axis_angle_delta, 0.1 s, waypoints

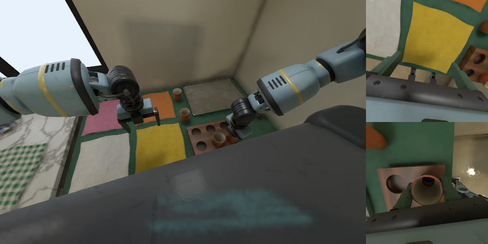R 329 -352 76, 2 -22 -98, -99 -13 1, 58. L 429 52 190, 0 0 -100, 0 -100 0, 110. Base. Camera 117 -21 605, 56 -17 -81, -29 -96 0

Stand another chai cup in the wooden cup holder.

right position: 0.0 0.0 -0.5; rotation: -0.76 0.06 -0.64 0.6; gripper: 5.6
left position: 0.0 0.0 0.0
base: 0.0 0.0 0.0
